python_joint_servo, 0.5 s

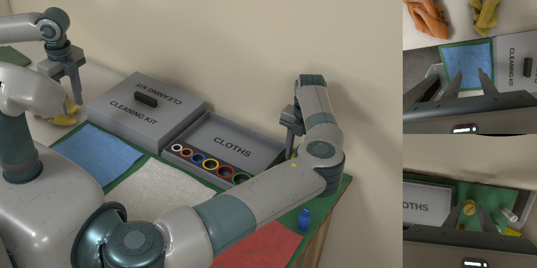R joints 89 24 -94 58 91 -85 34, 775 -227 39, 0 0 -100, 0 -100 0, 48. L joints 104 69 -86 129 104 -99 -29, 440 353 188, 0 -1 -100, 100 0 0, 49. Torso joints 624. Base. Camera -268 -618 1048, 62 44 -65, 58 -81 0
right.servo_j([1.547, 0.426, -1.640, 1.014, 1.593, -1.489, 0.588])
right.gripper.move(0.048)
left.servo_j([1.808, 1.205, -1.502, 2.251, 1.819, -1.734, -0.499])
left.gripper.move(0.049)
torso.move(0.624)
base.move(0.000, 0.000, 0.000)

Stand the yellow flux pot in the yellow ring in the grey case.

right.servo_j([1.547, 0.425, -1.640, 1.012, 1.594, -1.491, 0.587])
right.gripper.move(0.036)
base.move(0.000, 0.000, 0.001)
